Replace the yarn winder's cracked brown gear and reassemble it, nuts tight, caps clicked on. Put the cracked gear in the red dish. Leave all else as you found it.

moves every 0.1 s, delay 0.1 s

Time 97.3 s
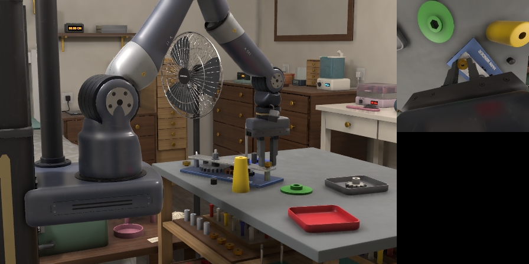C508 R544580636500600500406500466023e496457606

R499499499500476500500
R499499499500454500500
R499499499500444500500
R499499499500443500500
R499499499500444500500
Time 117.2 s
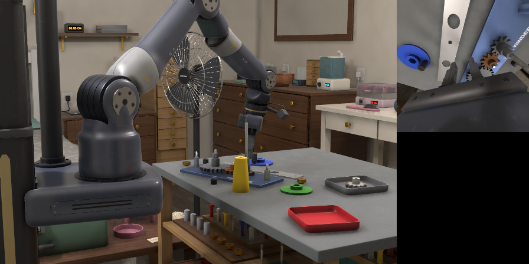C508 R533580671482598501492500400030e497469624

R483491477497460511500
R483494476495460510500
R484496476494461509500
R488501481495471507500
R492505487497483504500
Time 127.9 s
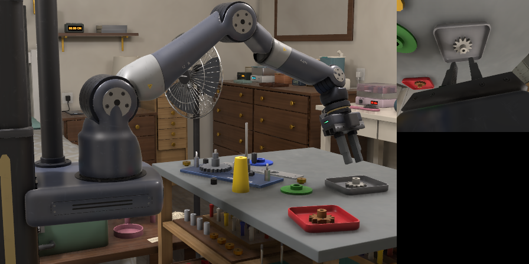C508 R600576623523591465583501555029e519484610

R499502500
hold
hold
hold
hold
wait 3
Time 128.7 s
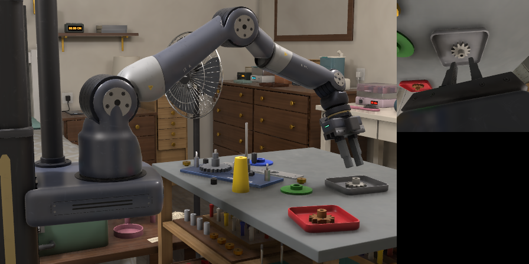C508 R601578624523591465583500556029e519486611

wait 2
R500503498501503500500
R501508496501508500500
R501514495500516500500
R501519496500521500500
R501519497500515500500
R500515498500505499470
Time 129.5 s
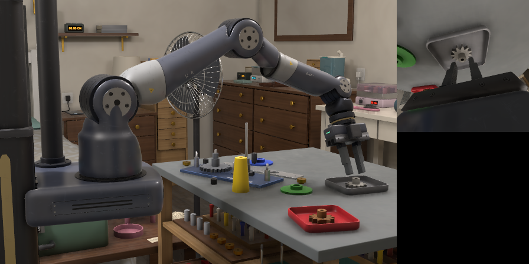C508 R601584623515591461593500537029e523495612

R499507499
R499501499500500500500
hold
hold
hold
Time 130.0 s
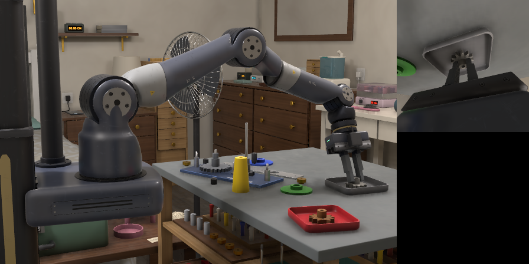C508 R601588622514591460595500532018e524498612

R499492499
R499484500
R500480506
R498480514500502500500
R487479526500508500500
R473476536500514500500
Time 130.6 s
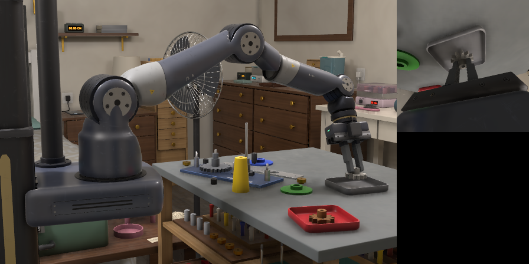C508 R602582624514591460595500532018e523496613

R459477537500519500500
R450480535500523500500
R444483532500524501500
R440486529500524501500
R439489526501524500500
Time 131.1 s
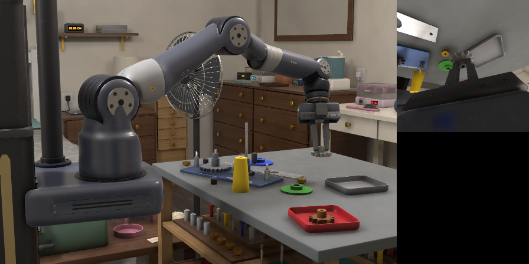C508 R579570645499591458600499495018e514490623

R436491524501524500500
R435493521501524501500
R434496517500524501500
R435501511500524501500
R436506505501523501500
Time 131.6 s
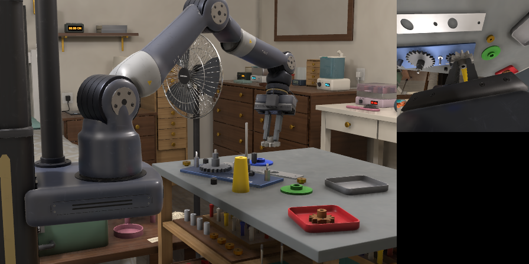C508 R545566658481591462588499453018e501476627

R450510494501516501500
R466514486501509501500
R483516489
R495513495
R499508498
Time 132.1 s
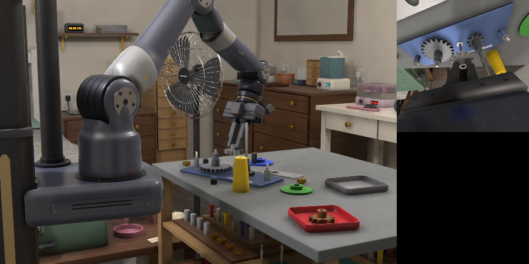C508 R522572656471591469574500433018e493467625

hold
hold
hold
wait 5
R499502499500500499500
R499505499
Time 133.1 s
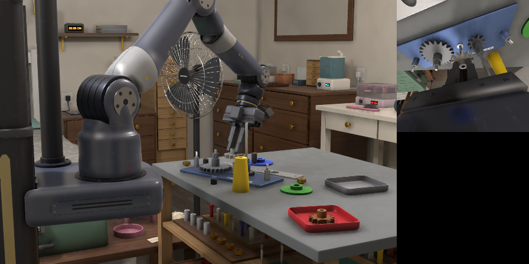C508 R522574656471591469574500433018e494468625

R500507499
R500507499
R500507499
R499505499
R500502499
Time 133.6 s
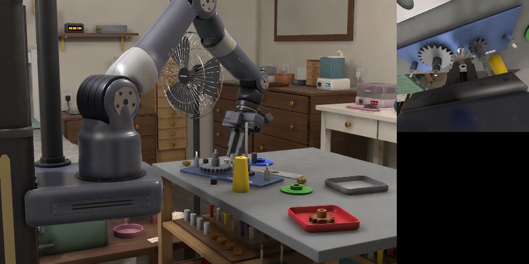C508 R522578656472591469574500433018e495469626

hold
hold
hold
R499504499
R499508499
R499511499
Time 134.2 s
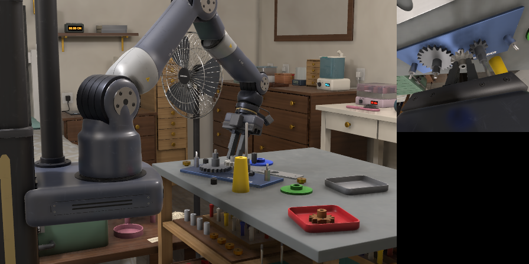C508 R522580656472591469574500433018e495470627

R499511499
R500510499
R500507499
R499504499
R499501499500500500500
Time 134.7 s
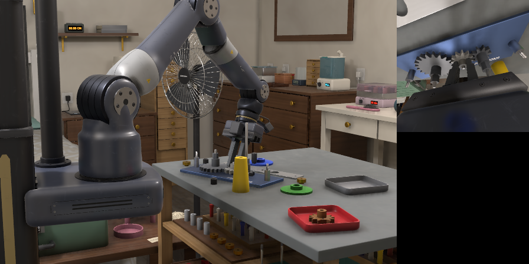C508 R522585656472591469574500433018e497473629

hold
hold
R499500499500500500511
hold
hold
R500499498
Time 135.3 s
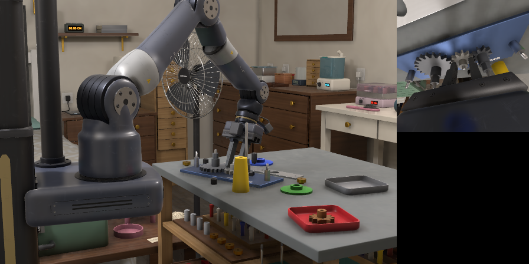C508 R522585656472591468574499433029e497474629

hold
R500499499
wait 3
R499492499
R499482499
R499467499
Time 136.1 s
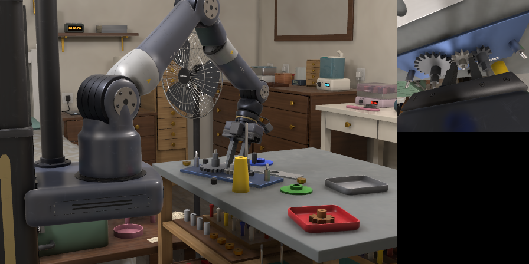C508 R522584656472591469574500433029e496473629

R500454499
R500443499
R499441498
R499448498
R500458499500500500532
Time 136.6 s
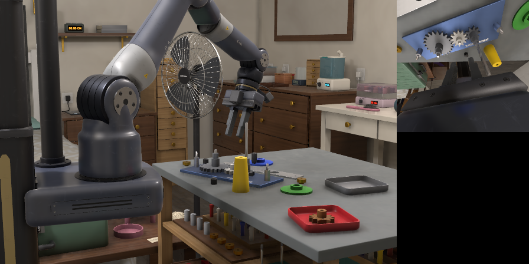C508 R522559656472591469574500433029e489461621

R502476503500502500500
R505494508501507499500
R510512515503519496500
R514524520505530493500
R515529521506536491500
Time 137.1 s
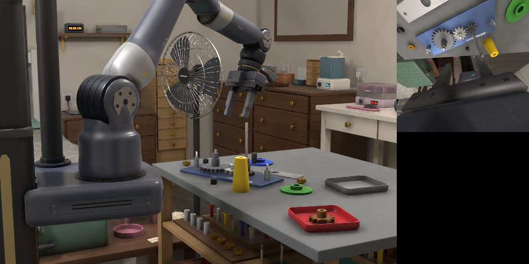C508 R524550660471592475564499423061e489459619

R514530520505539490500
R515531519504541489500
R515531519502540489500
R515532518500540488500
R515531516499539488500
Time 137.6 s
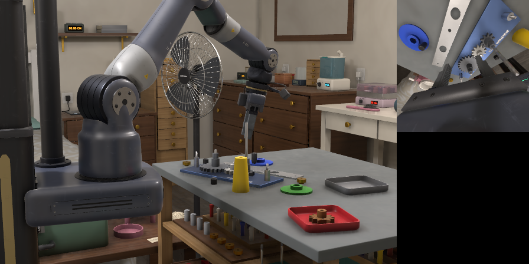C508 R533567671480598500495499400061e493464621

R514531513497538489500
R513531511496536491500
R508525508497525494500
R505518504499512496500
R502508501500504498500
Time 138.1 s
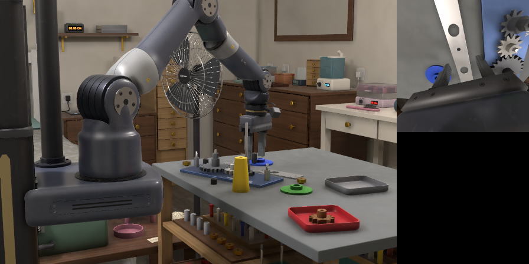C508 R540584679499600500436499423061e496473629

R500502500
hold
R499499499500500500500
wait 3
R500502499
R500506499
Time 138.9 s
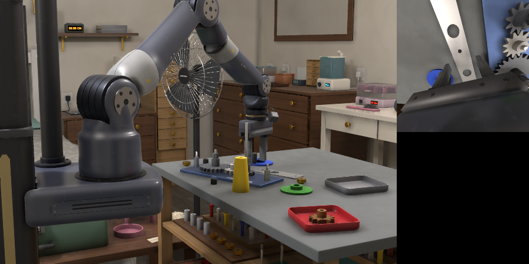C508 R541586679500600500433500426061e496474630

R499510500
R499513500
R499511499
R500506499
hold
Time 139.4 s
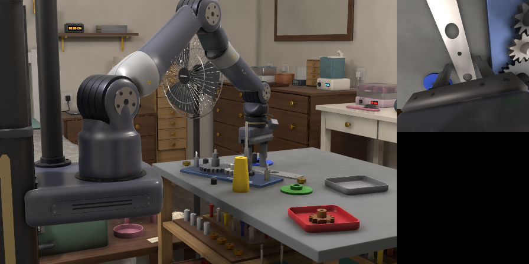C508 R541592679500600500433500426061e498477632

hold
R499499498500500500460
R499499498500500500460
R499499499500500500460
R500499500500500500460
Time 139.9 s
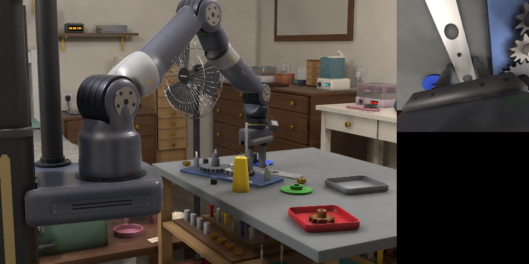C508 R541593679500600500433500426047e498478632

R500499499501500500490
R499499499501500500490
R499499499500500500490
hold
hold
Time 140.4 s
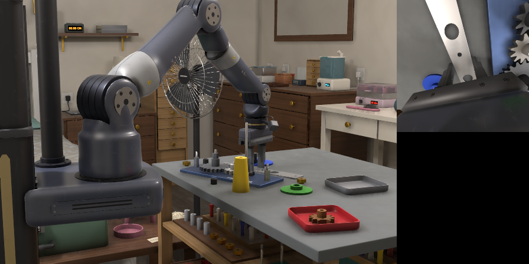C508 R540593679500600500433500426043e498478632

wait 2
R500492499
R500484499
R499470499
R499458499
R499454498
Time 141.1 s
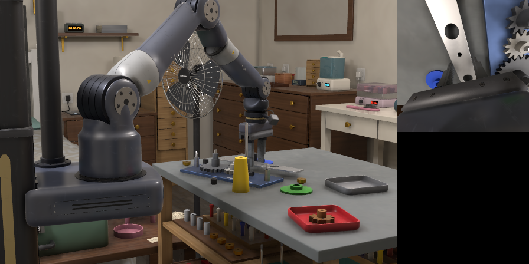C508 R541586679500600500433500426043e496474630

R497456497
R489458490
R480458483500501500500
R473457477
R469458473
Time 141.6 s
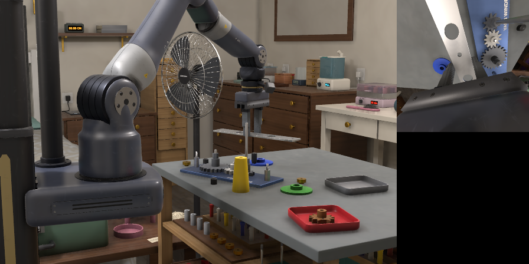C508 R536563676500600500432500426043e487460621

R468462471
R469468472
R475482478
R483495485
R491505492
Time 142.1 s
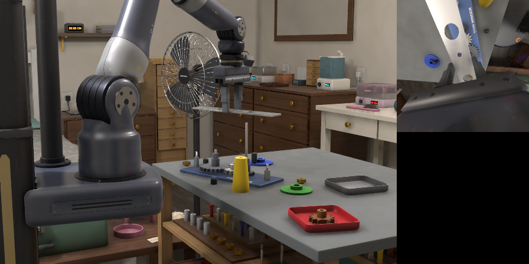C508 R520545662501600500432501427043e472445605

R497510497
R500508499
hold
hold
hold
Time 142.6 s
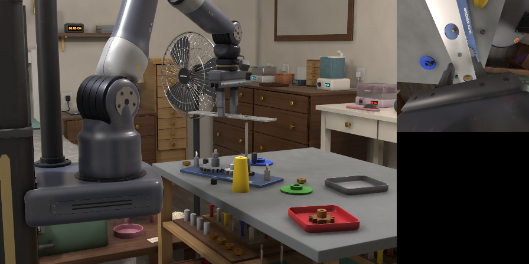C508 R518548660500600500432500427043e472445605

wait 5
R499504499
R498511499
R499525499
R500537499
R500544499
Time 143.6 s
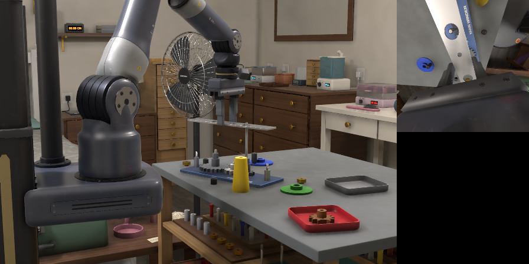C508 R518557660500600500432500427043e473446607

R500543499
R500534499
R500522499
R500509499
R499502499
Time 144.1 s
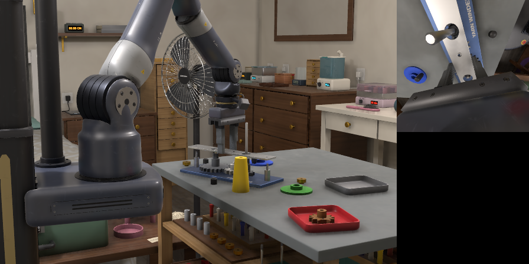C508 R518575660500600500432500427043e481453616

hold
hold
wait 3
R501501498
R501505497
R500508498
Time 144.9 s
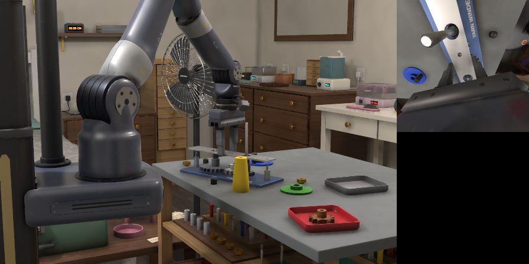C508 R518576660500600500432500427043e481454616

R499509499
hold
R500501499
hold
hold
R501502499
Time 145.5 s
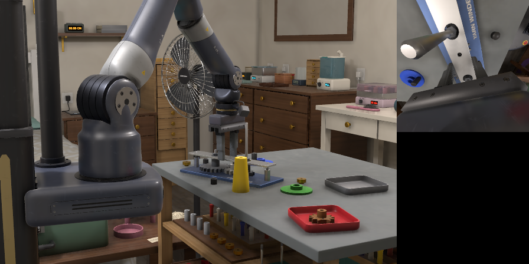C508 R518580660500600500432500427043e483456618

R502505499
R499504499
R496502498500500500500
R497502497
R500500496500499500500
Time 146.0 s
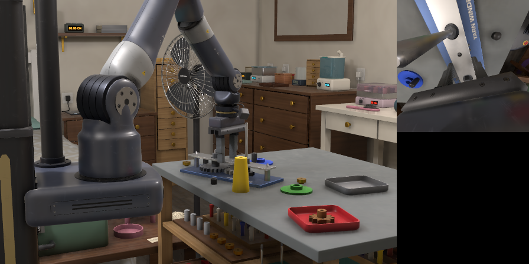C508 R518581660500600500432500426043e483456619

R501500499500500500500
R500500502499501500500
R500501501
R500502498500500500500
hold
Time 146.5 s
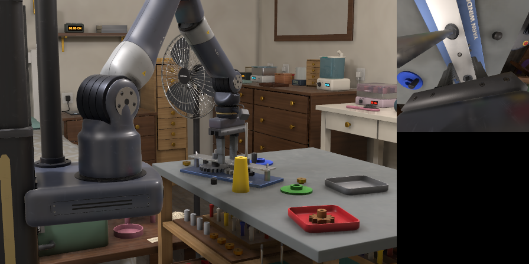C508 R518582660500600499432500427043e484457620

hold
hold
R499499499501500501519
hold
R500499499
R500499499500500500500
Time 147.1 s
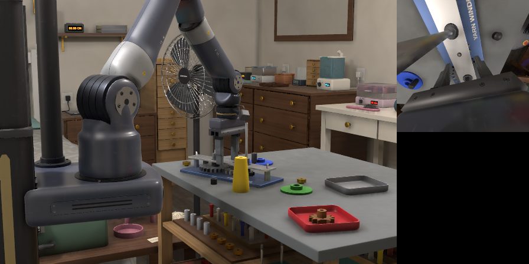C508 R518582660500600500432500426060e484457619

hold
hold
R500492499
R498484500500497500478
R492478508500485500500
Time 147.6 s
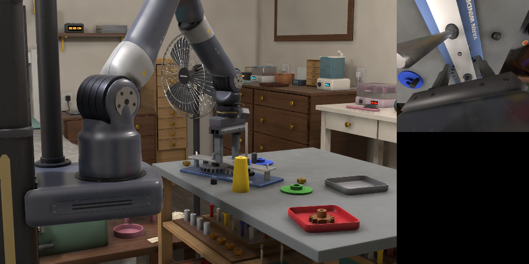C508 R518580660500600500433500426062e484457619

R486477516500471500500
R482482522500460500500
R479489524500454500500
R479494525500452500500
R478497525500451500500
